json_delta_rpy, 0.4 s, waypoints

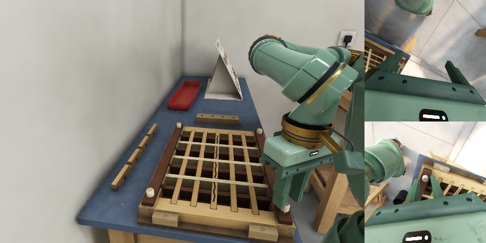R 498 83 70, 0 0 -100, 98 21 0, 28. L 356 207 221, 0 0 -100, 0 100 0, 110. Base. Camera 738 353 361, -16 -89 -42, -98 17 0

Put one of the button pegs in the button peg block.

{"right": {"position": {"x": -0.4, "y": -0.1, "z": -22.5}, "rotation": {"roll": 0.1, "pitch": -0.4, "yaw": 0.0}}, "left": {"position": {"x": 0.0, "y": -0.2, "z": 0.0}}, "base": {"forward": 0.0, "left": 0.1, "turn_left": 0.0}}
